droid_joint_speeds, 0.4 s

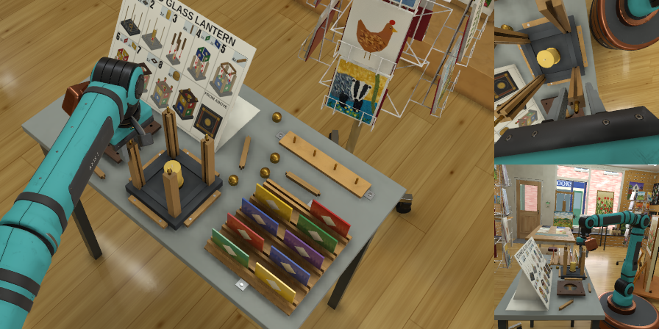R joints -26 -10 107 1 83 -63, 504 218 161, 0 1 -100, -100 1 0, 34. Camera 78 -397 1172, 46 32 -83, 62 -78 4

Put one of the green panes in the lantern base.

[0.01, 0.00, -0.24, 0.00, 0.25, -0.01, 0.69]
